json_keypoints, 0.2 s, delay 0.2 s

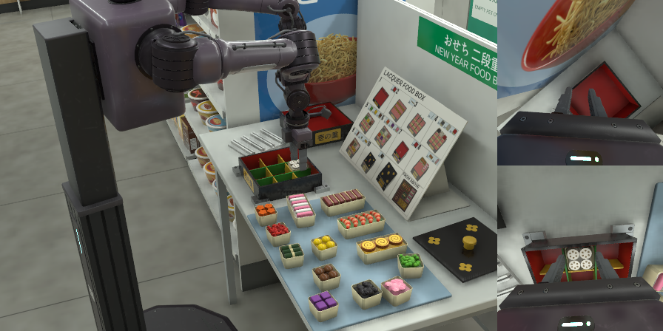R 500 -11 52, 0 -1 -100, -18 -98 1, 57. L 697 281 175, 26 19 -95, 57 -82 0, 30. Base. Camera -360 -1399 980, 39 78 -50, 88 -48 -6
{"right": {"points": [500.2, -9.7, 172.3, 506.8, 27.3, 51.9, 492.8, -48.7, 52.6]}, "left": {"points": [665.0, 258.3, 288.1, 711.0, 260.1, 174.5, 682.6, 301.4, 174.7]}, "base": [0.0, 0.0, 0.000]}

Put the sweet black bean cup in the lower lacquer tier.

{"right": {"points": [500.0, -9.9, 184.7, 506.7, 27.2, 64.4, 492.7, -48.9, 65.0]}, "left": {"points": [665.1, 258.2, 288.0, 711.1, 260.2, 174.3, 682.6, 301.5, 174.6]}, "base": [-0.1, -0.1, 0.000]}
